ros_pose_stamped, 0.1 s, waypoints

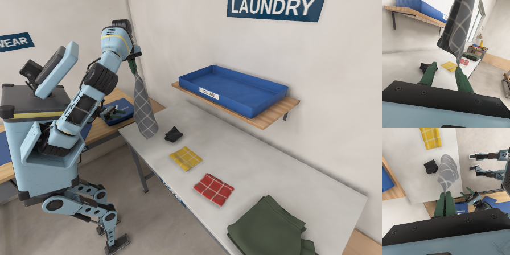R 497 -109 530, 6 4 -100, -100 -4 -6, 2. L 402 53 224, 60 -80 -2, -80 -60 0, 45. Base. Camera 138 -1071 860, 48 65 -59, 78 -62 -6
right_pose: {position: {x: 0.4966, y: -0.1091, z: 0.5298}, orientation: {x: -0.721, y: 0.692, z: -0.006, w: 0.034}}
right_gripper: {position: 0.0020}
left_pose: {position: {x: 0.4021, y: 0.0534, z: 0.2242}, orientation: {x: 0.641, y: -0.317, z: 0.625, w: 0.313}}
left_gripper: {position: 0.0454}
base: {forward: 0.0000, left: 0.0000, turn_left: 0.000}

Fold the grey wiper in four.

right_pose: {position: {x: 0.4972, y: -0.1092, z: 0.5304}, orientation: {x: -0.722, y: 0.691, z: -0.005, w: 0.036}}
right_gripper: {position: 0.0026}
left_pose: {position: {x: 0.4021, y: 0.0534, z: 0.2242}, orientation: {x: 0.640, y: -0.320, z: 0.624, w: 0.315}}
base: {forward: 0.0001, left: 0.0000, turn_left: 0.000}
